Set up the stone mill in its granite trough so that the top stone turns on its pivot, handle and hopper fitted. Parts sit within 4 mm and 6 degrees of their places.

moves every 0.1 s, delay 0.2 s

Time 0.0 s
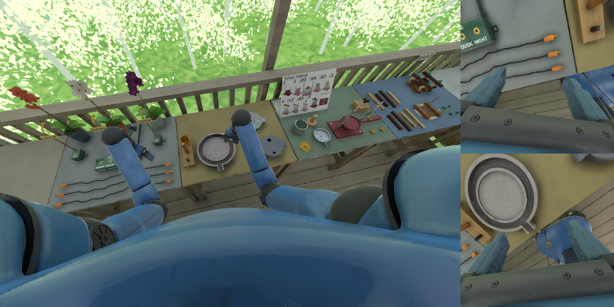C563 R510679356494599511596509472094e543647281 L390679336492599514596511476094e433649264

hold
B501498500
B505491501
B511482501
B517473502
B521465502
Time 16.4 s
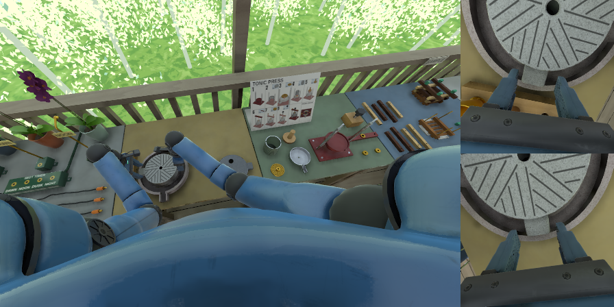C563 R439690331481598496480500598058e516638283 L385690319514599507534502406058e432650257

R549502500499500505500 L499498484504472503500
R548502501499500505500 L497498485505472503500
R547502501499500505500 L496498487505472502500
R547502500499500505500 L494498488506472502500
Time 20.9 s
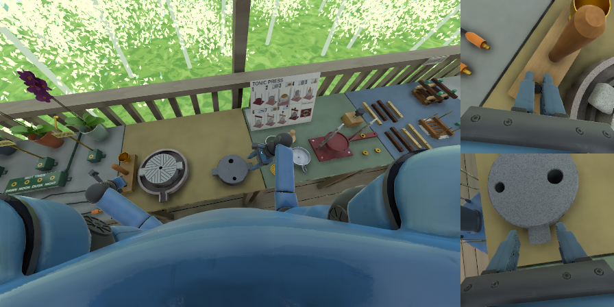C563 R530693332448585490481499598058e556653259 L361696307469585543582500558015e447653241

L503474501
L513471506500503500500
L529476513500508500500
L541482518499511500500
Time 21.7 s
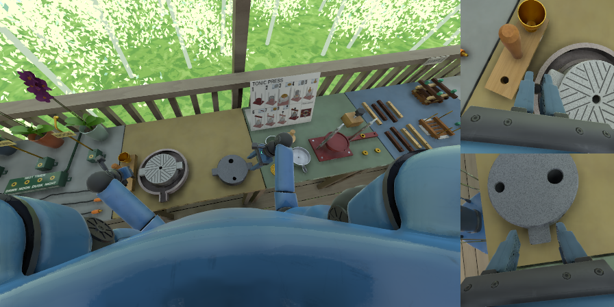C563 R530693332448585490481499598058e555653259 L382679317478586547591501542015e450653238

L546485520500512500500
L543491519501512500500
L537500517501510500500
L526507513501507500500
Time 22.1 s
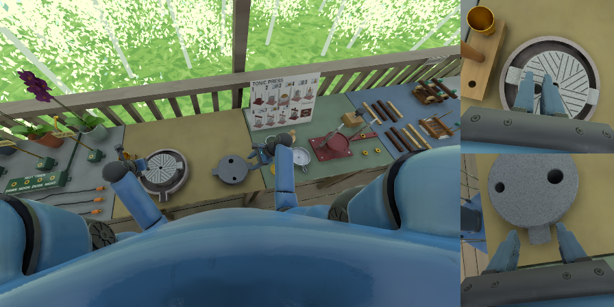C563 R530693332448585490481499598058e556653259 L401673326486585550597501525015e451653235

L513511506501504499500
L505510501
L501505500
hold
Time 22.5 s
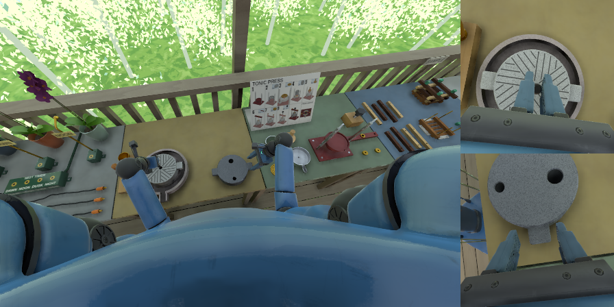C563 R530693332448585490481499598058e556653259 L409677329490585552598500518015e452653233

hold
hold
L499503499499500501500
L499507499
L499509499
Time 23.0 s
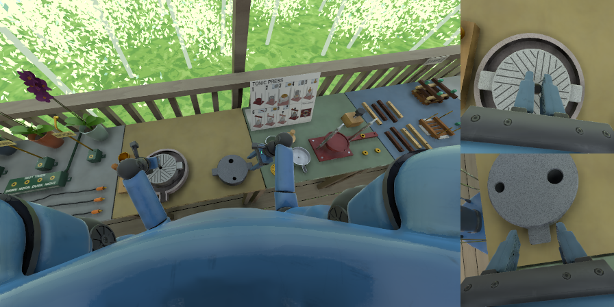C563 R530693332448585490481499598058e555653259 L409678329490585552598501518015e452653233

L499508499
L500508500
L501510500
L500513500
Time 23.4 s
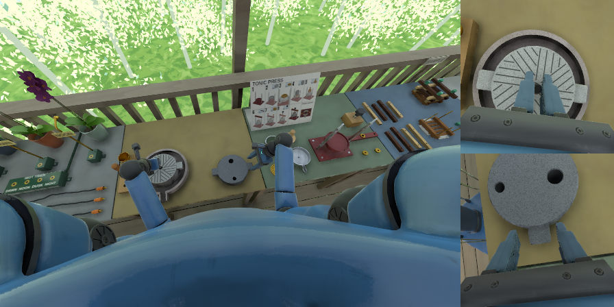C563 R530693332448585490481499598058e555653259 L408682329490585551598501518015e453653232

L499514500
L499513500
L500511500
L500509500
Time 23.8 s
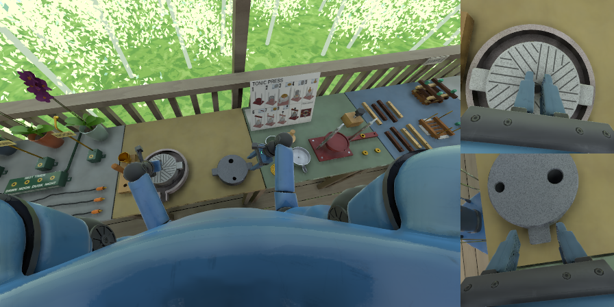C563 R530693332448585490481499598058e555653259 L408688329490585551598501518015e453652231

L500507500
hold
hold
L499501500500500500540
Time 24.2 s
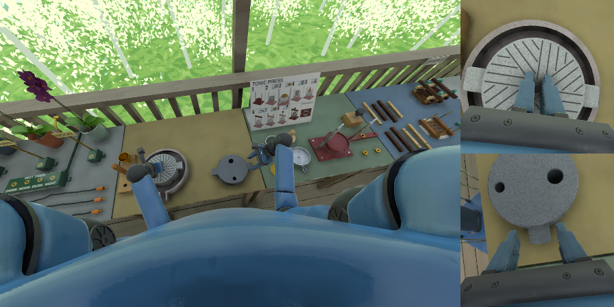C563 R530693333448585490481499598058e555653259 L408691329490585552598501518015e453652230

L499501500500500500540
L500501500500500500540
L500501500500500500540
L500501500500500500532
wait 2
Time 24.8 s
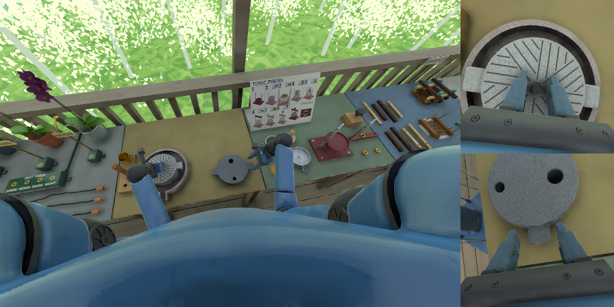C563 R530693332448585490481499598058e556653259 L408691329490585552598501518048e454652230

hold
L500499500
L500494500
L501487500499501501500
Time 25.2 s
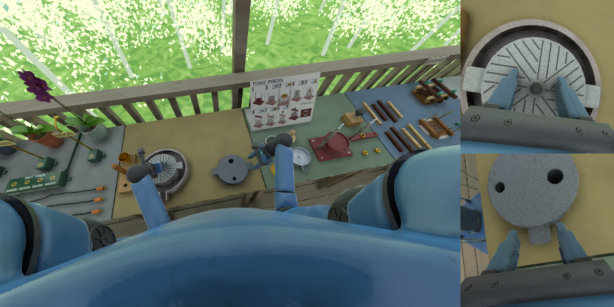C563 R530693332448585490481499598058e555653259 L408691329490585552598501518058e454652230

L507481499498505501500
L516480499496509501500
L529490498494516502500
L540501497492524503500
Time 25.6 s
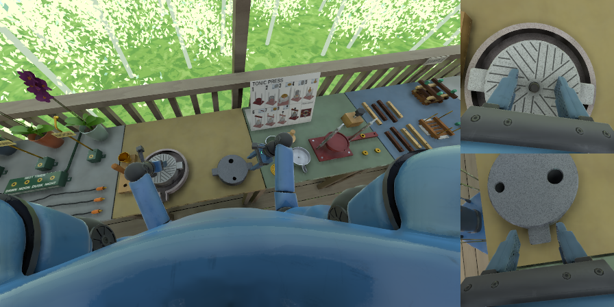C563 R530693332448585490481499598058e556653259 L411685329491586550599502513058e453652231

L544507496492527503500
L545507497493527502500
L545507496494528501500
L545507496494528500500
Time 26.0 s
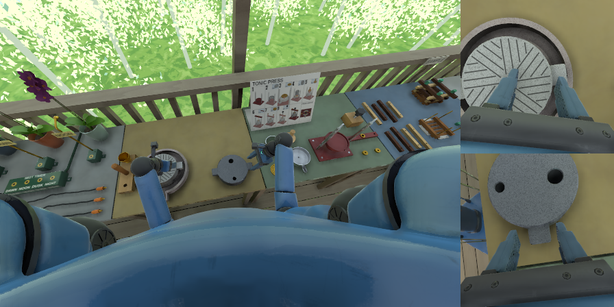C563 R530693332448585490481499598058e555653259 L428685328503591541597506478058e451652231

L545507497495528499500
L545506497497528498500
L544507496498529497500
L544506496499529496500
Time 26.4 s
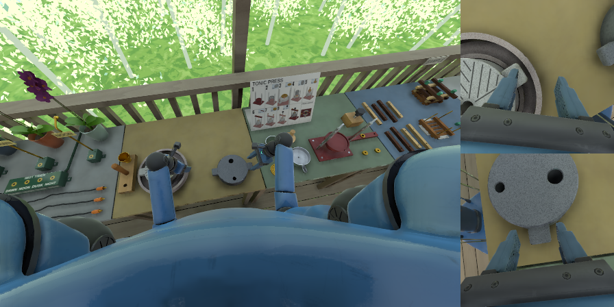C563 R530693332448585490481499598058e555653259 L447688326518594529580504440058e449653233

L545506497500528496500
L544505497501527495500
L540505497501525494500
L535504498502522494500
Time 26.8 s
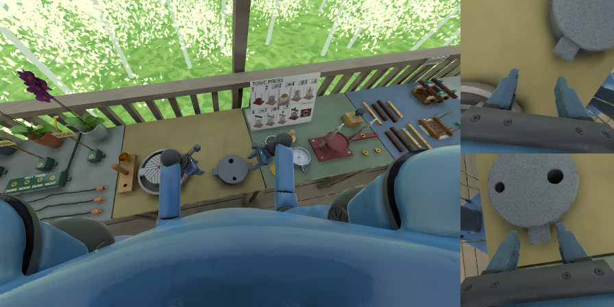C563 R530693332448585490481499598058e556653259 L467691325532593517547500412058e448653237

L525503498502515496500
L515501499501509497500
L507500499
hold
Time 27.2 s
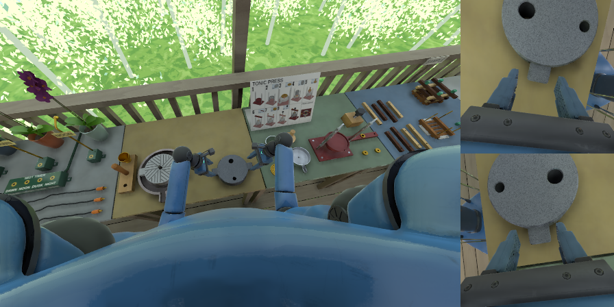C563 R530693332448585490481499598058e555653259 L480693323542590509521500402058e448653240

L500500500500500500500
hold
R500501500 L500501500
R500505501 L501506500
R499511501 L501512500
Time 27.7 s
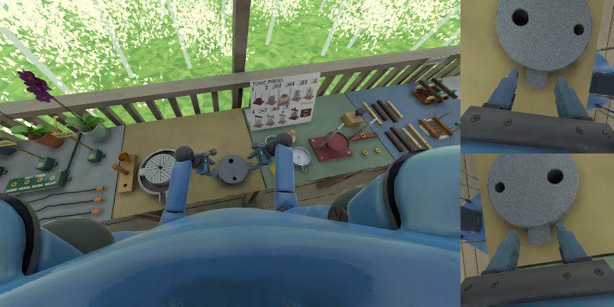C563 R530693332448585490481499598058e555653259 L481693324543590508518500402058e448653241

R499518501 L501518500
R500523500499500500500 L500522499
R500520500 L500520499
R500513500 L500514500
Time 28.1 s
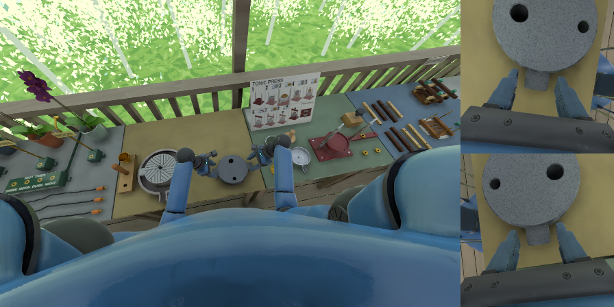C563 R529699333448585490481500598058e555653259 L482699324543590508518500402058e448653240

R500506499 L500506500
R500502500 L500501500
R500500500 L500500500
hold
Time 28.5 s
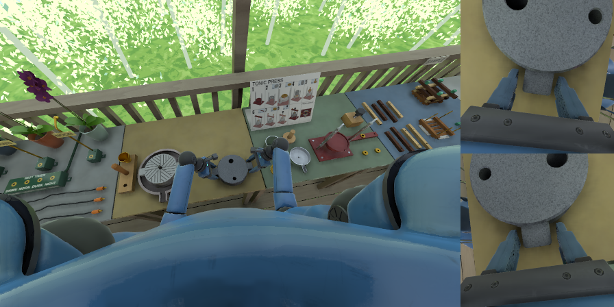C563 R529704333448585490481500598058e555653259 L482704323543590508518500402058e448653240

R500500500500500500460 L500500500501500500460
R500500500500500500460 L500500500501500500460
R500499500500500500460 L500499500500500500460
R500499500500500500460 L500499500499500500460
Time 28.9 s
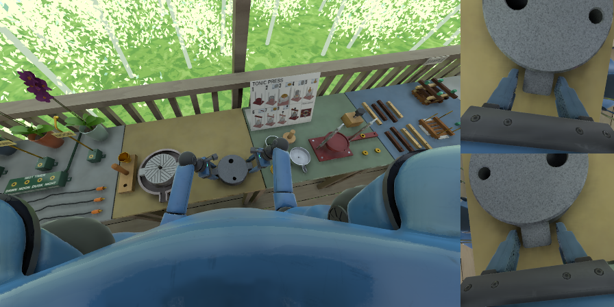C563 R529704333448585490481500598052e555653259 L482705323543590509518501402050e448653239

R500500500500501500460 L500499500500500500490
L500499500500500500490
R500500500500500500500 L500499500500500500490
hold
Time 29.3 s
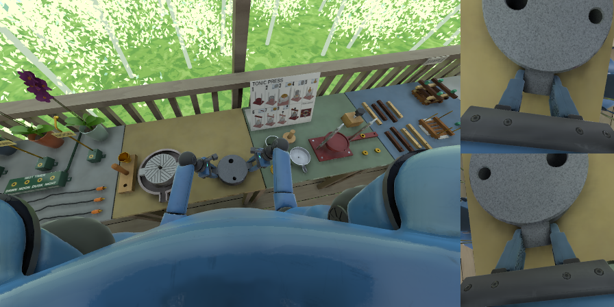C563 R529704333448585490481500598040e555653259 L482705323543590508519500402040e448653239

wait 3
R500498500 L500498500
R500493500e500493500 L500492500e500493500
R500484500e500484501 L500484500e500484501
R500474500e500478501 L500474501e500478502
R500467499e500478501 L500467499e500478501
R501464499e500479501 L499464498e500479501
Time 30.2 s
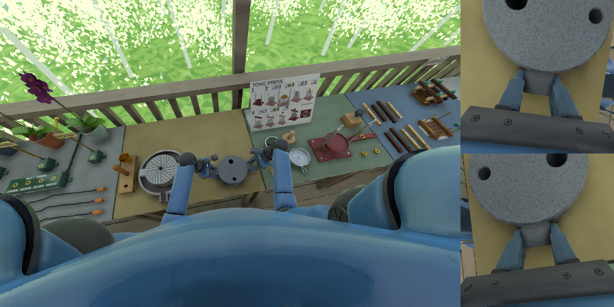C563 R529705332448585489481501598040e555651257 L482706322543590508519500402040e448652238

R501469499e500479501 L499469499e500480501
R501474500e500479501 L499473500e500480501
R501477500e500480501 L499476500e500480500
R501476500e500480501 L499476500e500480500
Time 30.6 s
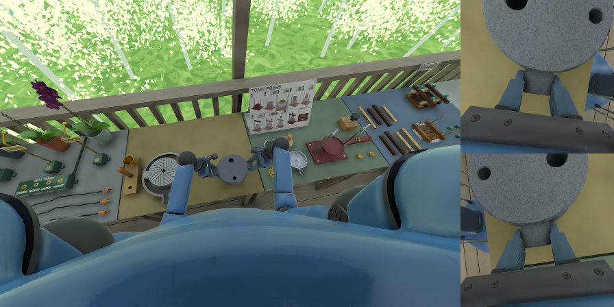C563 R529702332448585490482500598040e555652258 L482703323543590508519500402040e448652239

R501476499e500480500 L499476498e500480500
R501475498e500480500 L499475498e500480500
R501478498e500480500 L499478498e500480500
R501485498e500483500 L499485498e500483500
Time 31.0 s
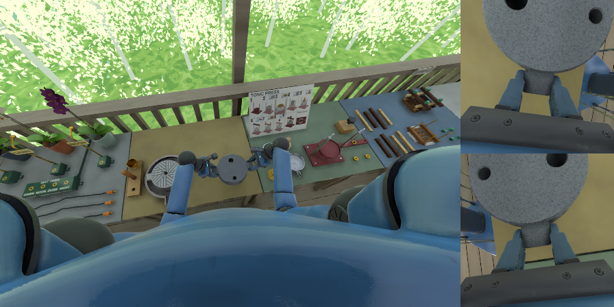C563 R529703332448585490481500598040e555652258 L481703323543590508519500402040e448652238

hold
hold
hold
hold
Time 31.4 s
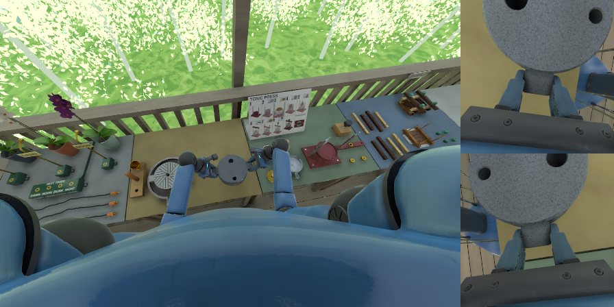C563 R529705332448585490482500598040e555653258 L481705323543590508519500402040e448653239

hold
B500502501
B500508507
B500518515
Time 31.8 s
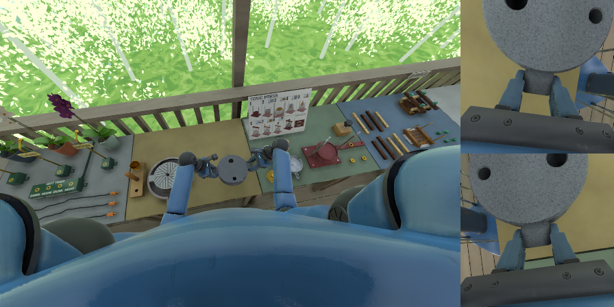C563 R529704332448585490482500598040e555653258 L481705323543590508519500402040e448653238

B501528523
B501537530
B500545537
B499551542
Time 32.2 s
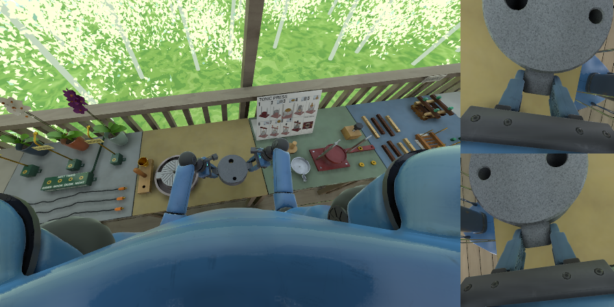C563 R528704332448585490482500598040e554653258 L481705323543590508519500402040e446653238

B499555545
R501494497 B499556547
B499556547
B499555546
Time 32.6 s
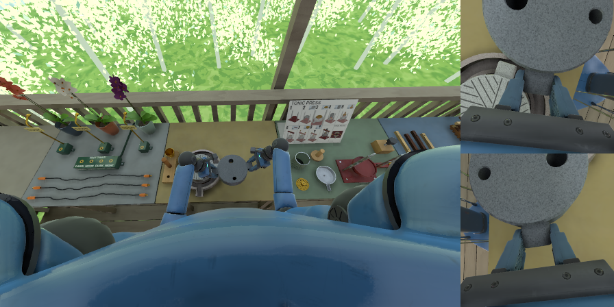C563 R529704332448585490482500598040e556653257 L482705323543590508519500402040e448653238

B499553544
B500548540
B500541535
B500533528
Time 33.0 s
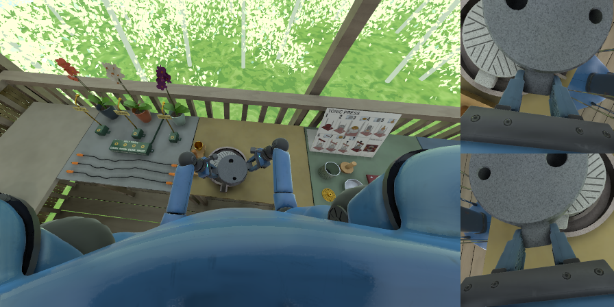C563 R530704332448585490481500598040e556653258 L482705323543590508519500402040e449653238

B500524521
B500515512
hold
hold
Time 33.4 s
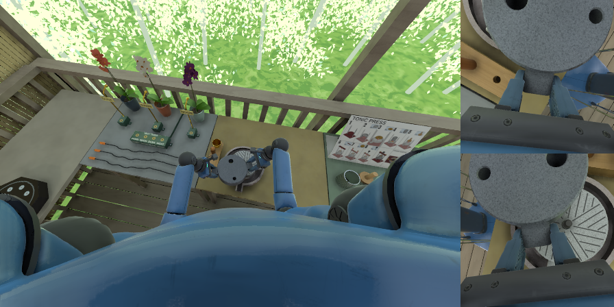C563 R530704332448585490481500598040e557653258 L482705323543590508519500402040e449653239

hold
hold
hold
hold
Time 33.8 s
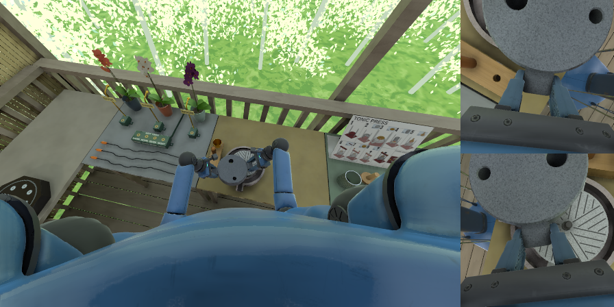C563 R529704332448585490482500598040e554653258 L481705323543590508519500402040e447653238

R502492499500501500500 L499492501500501500500 B500500500
R506488500500503500500 L504488505500503500500
R513483503500506500500 L510482513501506500500
R517478505500508500500 L514478519501508500500
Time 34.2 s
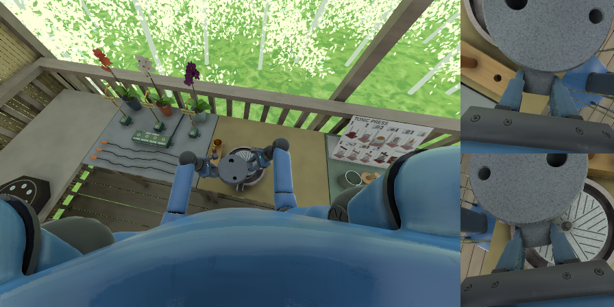C563 R531703333448585491484501599040e556653258 L483703325543590507516500401040e449653241

R520473508500510500500 L517472526501511500500
R521469508500512500500 L518469529500513500500
R521467508500513500500 L520467531501513500500
R521468508500512499500 L520468530501513499500
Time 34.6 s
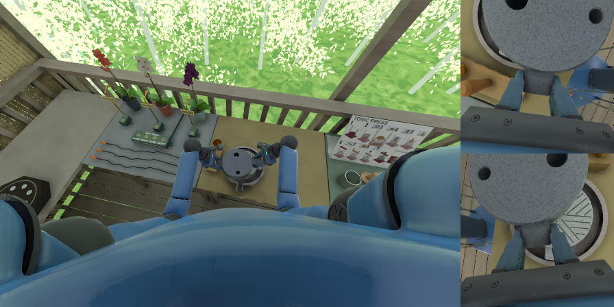C563 R538694336447585499500501600040e556653258 L489694336543590500500500400040e451651257

R519471507500511500500 L519471526501512499500
R516476505501509500500 L516475522501510500500
R511484503500506500500 L510483514501507500500
R506490501500503500500 L505490507500504500500
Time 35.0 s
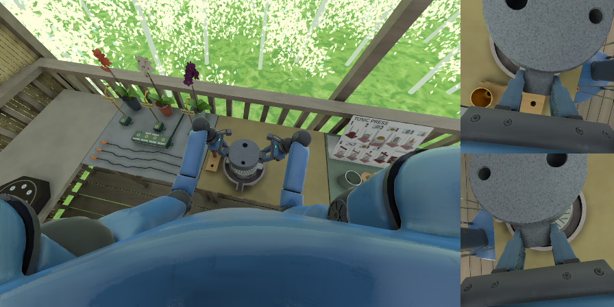C563 R546683340448585509517501598040e557653259 L498684348543590492483500402040e456645275

L501493502
L498494499501501499500
R500495497501500499500
hold
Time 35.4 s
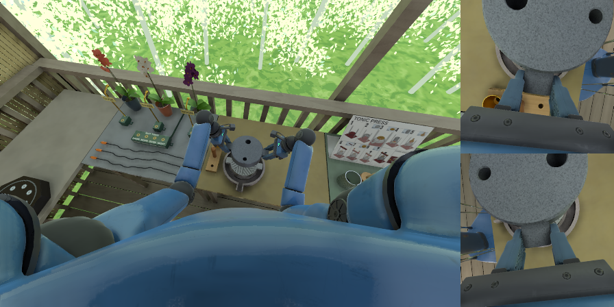C563 R548682341448585510521501598040e557652259 L500683351543590491480500402040e457643279

hold
hold
R501499497e501504501 L499498498e500504502
R501506497e501512501 L499505498e500511502
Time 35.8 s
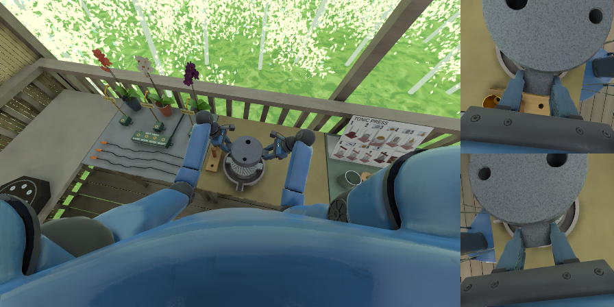C563 R548682341448585511521500598040e557653259 L500683351543590491479500402040e457643279

R501514497e500518501 L498513498e500518501
R501520498e500520501 L498519498e500520501
R501519498e500520501 L498518498e500520501
R501517498e500520501 L498515498e500520501
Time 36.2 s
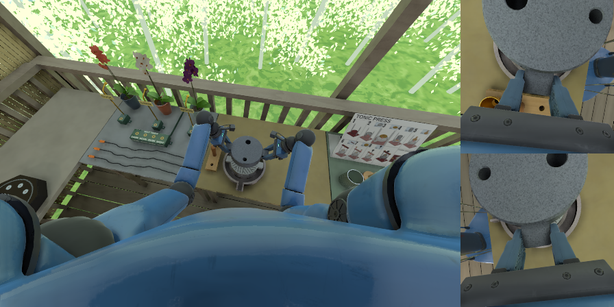C563 R548683341448585511521500598040e557653259 L500684351543590491479500402040e457643279

R501515497e500520501 L499514498e500519502
R501514497e500520501 L499513498e500519502
R501513497e501520502 L498512498e500519502
R500513498e501520502 L498512498e500519502
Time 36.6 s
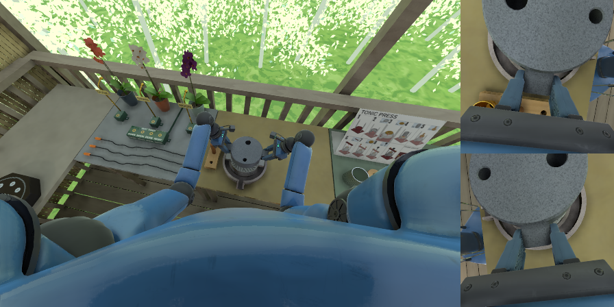C563 R548684341448585511521500598040e557653259 L500685351543590491479500402040e457643278

R501509498e501520503 L498508498e500519502
R501501498e501512502 L499500498e500512502
hold
hold
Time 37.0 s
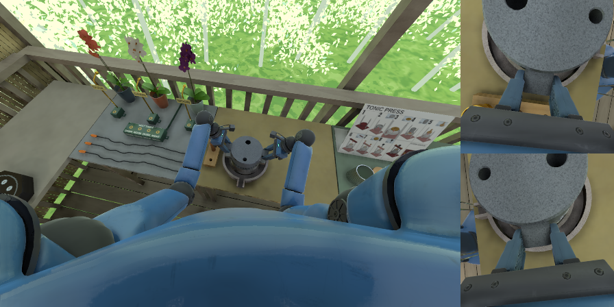C563 R548682341448585511521500598040e557653259 L500683350543590491479500402040e457643278

hold
hold
R502499498 L499498499
R502502498 L500502499
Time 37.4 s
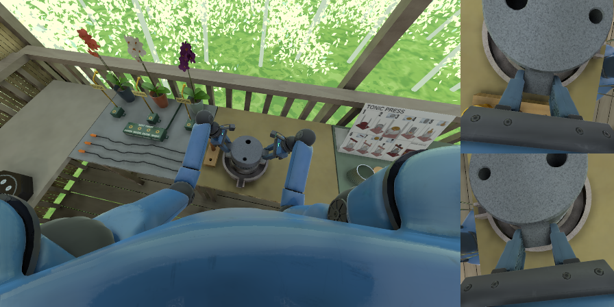C563 R548682341448585511521500598040e557653259 L500683351543590491479500402040e457643279

R502504498 L500504498
R501503497 L499503498
R501504497 L499503498
R501504497 L498504498
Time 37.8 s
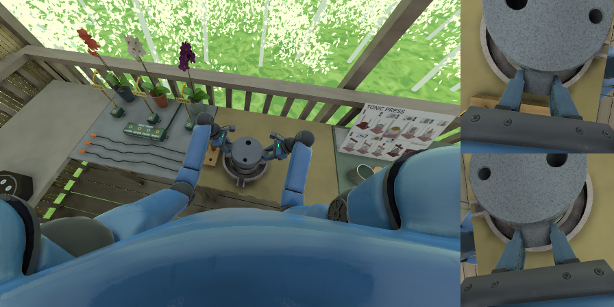C563 R548686341448585511521500598040e557653258 L500687351543590491479500402040e457643278

R501505498 L499504498
R501505498 L498504498
R501502498 L499502498
R501500497 L499500498
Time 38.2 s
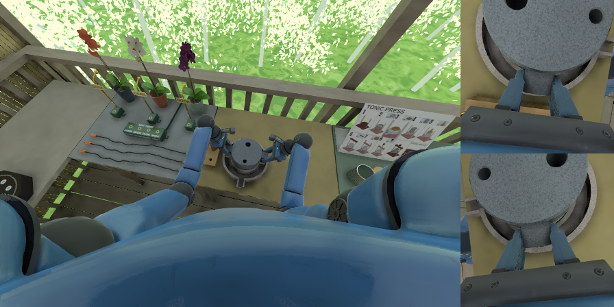C563 R548690341448585511521500598040e557653258 L500691351543590491479500402040e457644278

hold
R501497498500500499500
hold
hold
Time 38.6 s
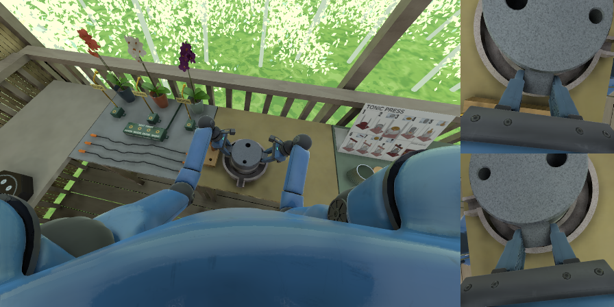C563 R548691341448585511521500598040e557653258 L501692351543590491479500402040e457644278

R500501498500500499536 L499502498500500499518
hold
hold
hold
hold
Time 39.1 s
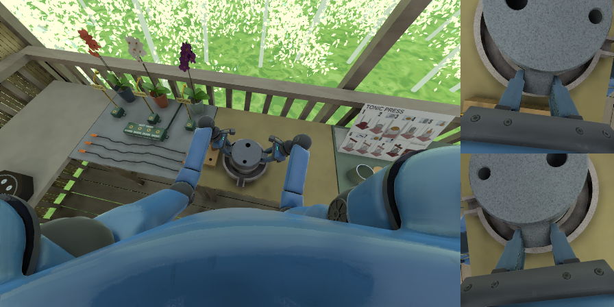C563 R548691341448585511521500598051e557653259 L500692352543590491479500402047e457644279

hold
hold
hold
R500496500 L500498500
R501490500 L499496500
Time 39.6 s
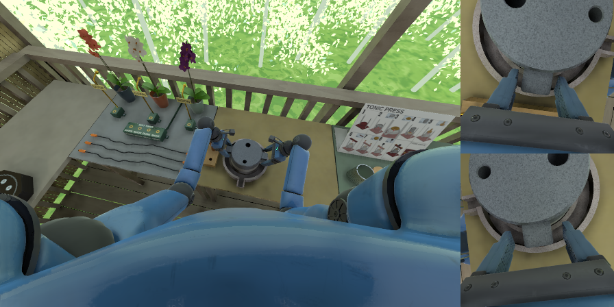C563 R548691341449585511521500598076e557653259 L500692351544590491479501402058e457644279

R503480500 L498493500
R504468500 L497490500
R494465506500498500500 L497486501
R477475516500496501500 L496481501
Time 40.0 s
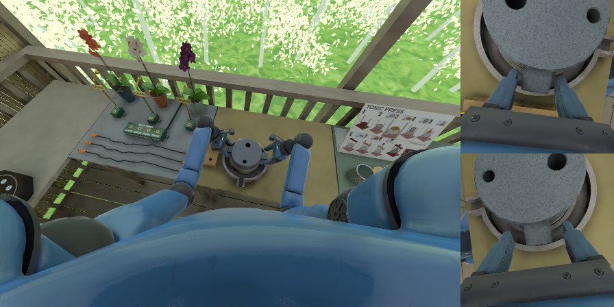C563 R549685341449585511521500598076e558653260 L500690351544590491479500402058e457644279

R462488524500494501500 L493482498502500500500
R456498528500493501500 L488485492504499499500
R454502528500494501500 L485491484506498498500
R454504527500494502500 L484496480508498497500
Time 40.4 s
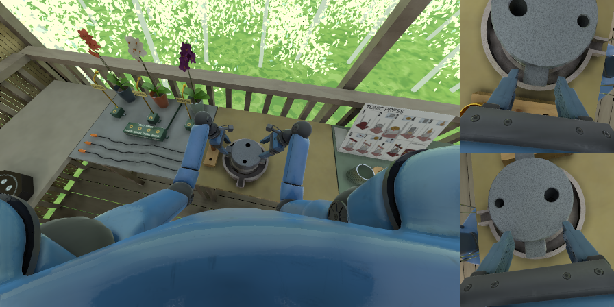C563 R538676349448585508514500599076e557651271 L497683351544590493479503402058e455645276

R454504527500494502500 L483499478509498497500
R454504528500494502500 L483499477509498497500
R454504528501494502500 L483499478509498497500
R455504528501494502500 L483500478509498497500
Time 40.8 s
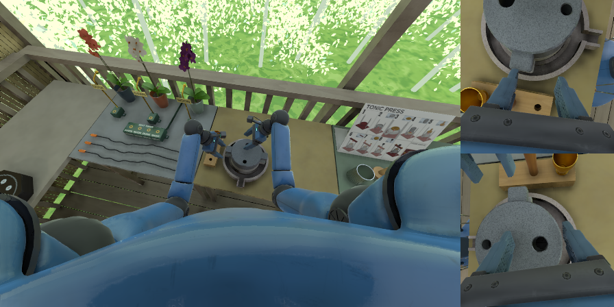C563 R517678361446584502505501600076e553647284 L490681342547588506483516403058e451651260

R455505528501494501500 L484500479508498497500
R455505528501494501500 L486499481507499498500
R458508526500495502500 L488499485506499498500
R464513523500496502500 L491500488505499498500
